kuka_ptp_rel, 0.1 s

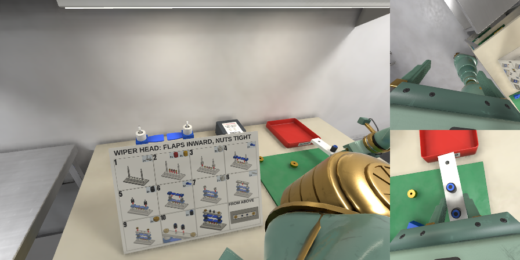R joints 112 131 -111 52 -87 67 -73, 7 -829 82, 43 -26 -86, -52 -85 0, 39. L joints 145 52 -118 98 163 -123 84, 424 303 402, 0 0 -100, 0 -100 0, 110. Torso joints 394. Base. Head -49 35. Camera 105 -66 568, 54 -61 -58, -75 -66 0

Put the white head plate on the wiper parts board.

R: PTP_REL {A1 1.81, A2 -0.25, A3 -1.61, A4 -1.55, A5 0.26, A6 -0.52, A7 -1.13}
R: GRIP(0.5)
L: PTP_REL {A1 0.00, A2 -0.05, A3 0.00, A4 -0.01, A5 0.01, A6 0.01, A7 0.02}
